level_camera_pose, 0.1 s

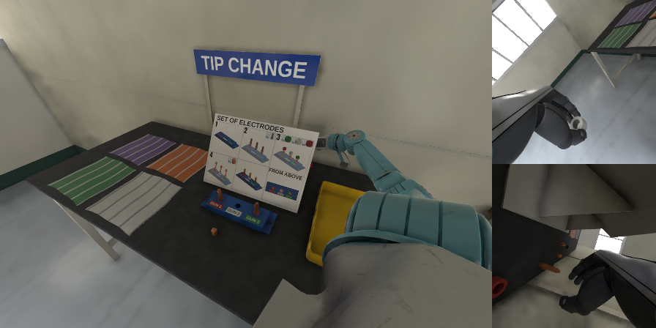R 274 420 701, -4 50 87, -100 -8 0, 35, tips 15 22 124, 21 72 125, 4 72 125. L -564 294 -127, 0 100 -1, 82 0 -57, 21, tips 15 -28 124, 21 -65 125, 4 -64 125. Base. Head -49 37. Camera 546, 0 61 80, 100 0 0
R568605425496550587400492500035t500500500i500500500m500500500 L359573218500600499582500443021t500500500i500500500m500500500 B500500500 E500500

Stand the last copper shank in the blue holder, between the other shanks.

R567606427496550587400492500035 L359573218500600500582500443006t501489497i500505499m500506498
